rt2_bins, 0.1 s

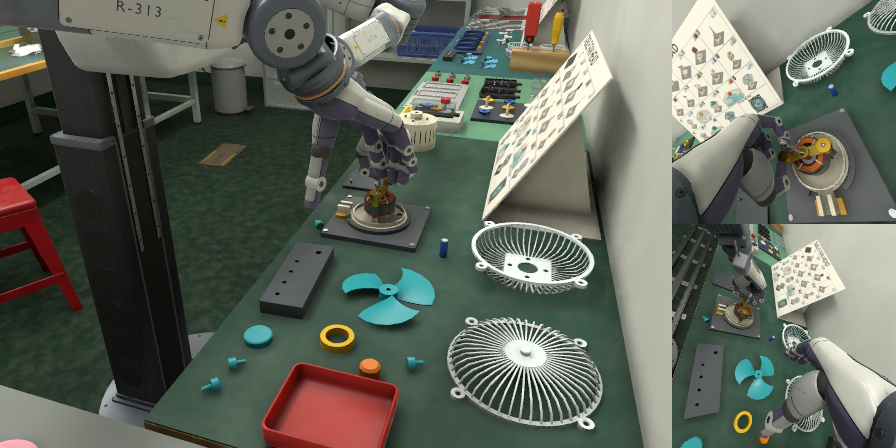R 458 -259 193, 0 -1 -100, 49 87 0, 96, tips 15 -12 123, 21 106 124, 4 106 125, -13 107 122, -28 104 102. L 430 33 64, -2 1 -100, -96 -26 2, 2, tips 10 -34 106, 26 -58 108, 6 -44 74, -10 -41 66, -22 -40 59. Base. Camera 628 -820 459, -28 83 -48, 95 32 0

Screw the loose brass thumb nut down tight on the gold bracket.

0 128 128 128 128 128 128 0 128 128 128 128 128 128 128 128 128 128 128 128 128 128 128 128 128 128 128 128 128 245 127 129 128 129 126 128 128 128 128 128 128 128 128 128 128 128 128 128
